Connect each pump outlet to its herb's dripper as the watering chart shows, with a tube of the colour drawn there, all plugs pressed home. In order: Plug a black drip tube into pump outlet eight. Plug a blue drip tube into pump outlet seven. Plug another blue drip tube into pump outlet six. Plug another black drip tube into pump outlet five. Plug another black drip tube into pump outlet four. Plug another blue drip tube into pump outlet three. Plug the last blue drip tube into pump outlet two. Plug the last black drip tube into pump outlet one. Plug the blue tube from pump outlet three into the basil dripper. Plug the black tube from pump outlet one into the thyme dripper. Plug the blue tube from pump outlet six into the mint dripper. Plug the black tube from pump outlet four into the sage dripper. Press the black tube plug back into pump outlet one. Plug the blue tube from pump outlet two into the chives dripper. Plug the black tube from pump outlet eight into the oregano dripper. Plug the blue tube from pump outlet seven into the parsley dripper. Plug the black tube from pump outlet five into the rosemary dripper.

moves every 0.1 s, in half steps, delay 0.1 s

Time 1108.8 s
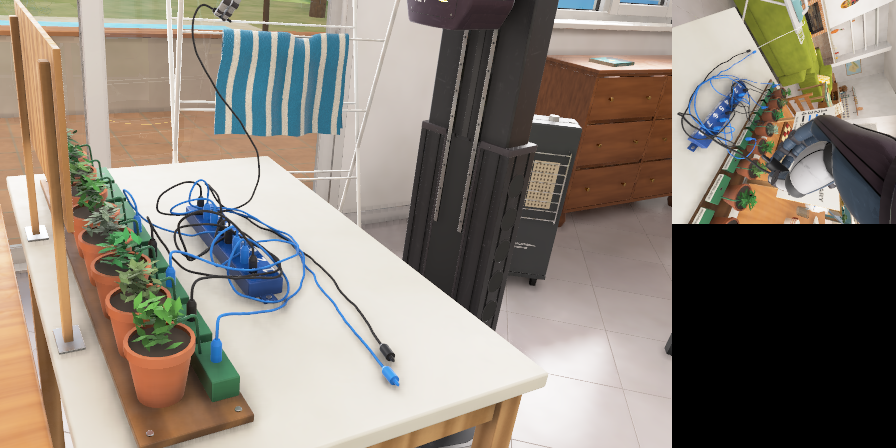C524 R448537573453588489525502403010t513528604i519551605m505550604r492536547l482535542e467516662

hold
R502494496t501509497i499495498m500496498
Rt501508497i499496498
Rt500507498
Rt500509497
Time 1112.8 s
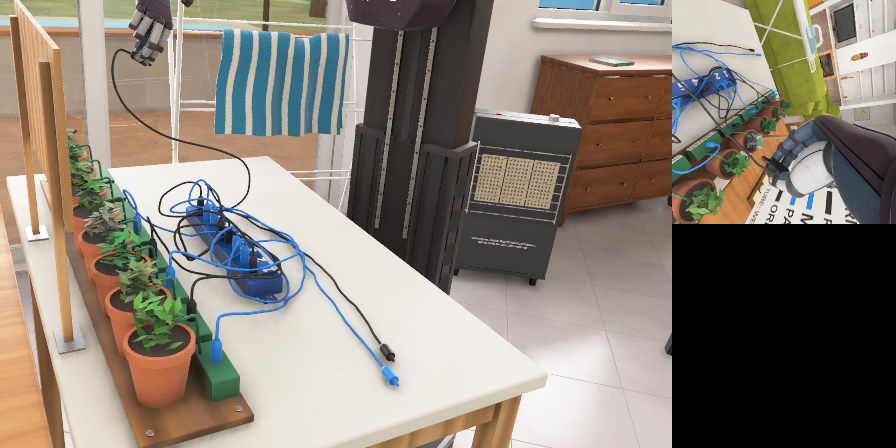C524 R422556527459588475557503418010t512528604i520550605m506551604r492536547l482535542e424518621

R490606520494488504500
R492596518494492504500
R494584516494496502500
R496566510496498502500t502510497i499496499
R498548508496498502500
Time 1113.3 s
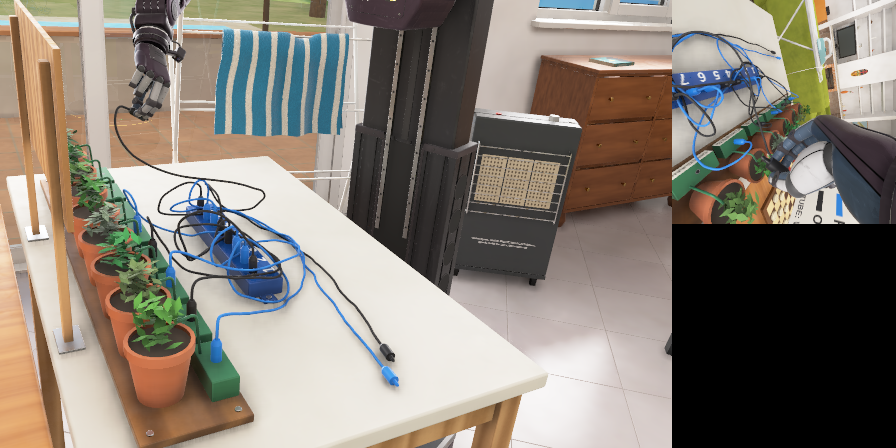C524 R419580532460585467563500422010t512528604i520550605m506551604r492536547l482535542e428523625

R500526504
hold
hold
Rt501509497m499496498
hold
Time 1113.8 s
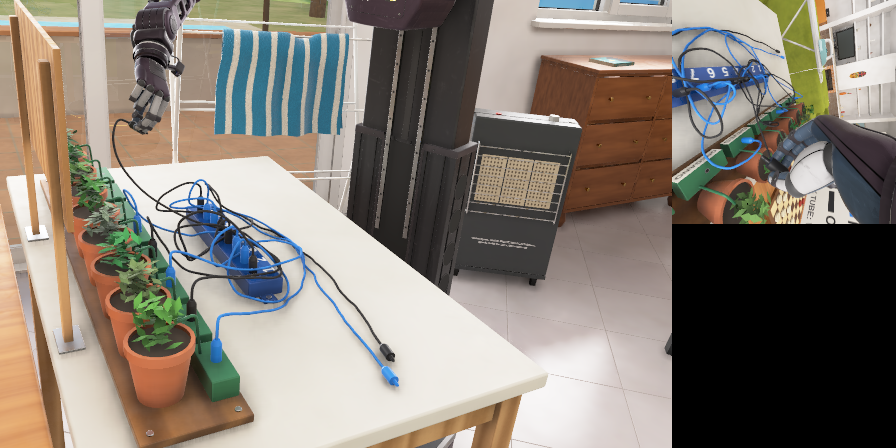C524 R419585532459585466564500423010t512528604i520550605m506551604r492536547l482535542e429525626

hold
Rt501510497
R504498498
Ri499495498m500495498
hold
Rt501511497
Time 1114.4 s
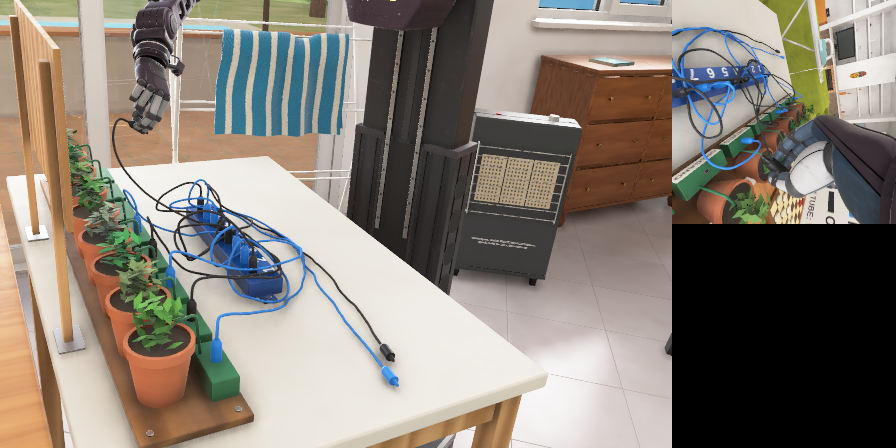C524 R419585532459585466564500423010t512528604i519550605m505551604r492536547l482535542e428525626

hold
hold
R494514508496500508500
R486526516490498516500
R482534518484496522500
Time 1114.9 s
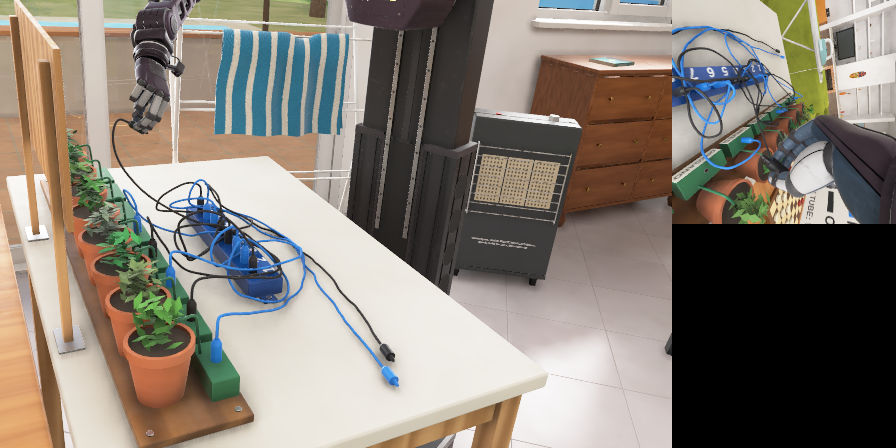C524 R418587533457583464564500423010t512528604i519550605m505551604r492536547l482535542e429525627

R484534516480494526500
R488534512478494530500
R490530508476494530500
R492524506474492528500
R492522506474492526500
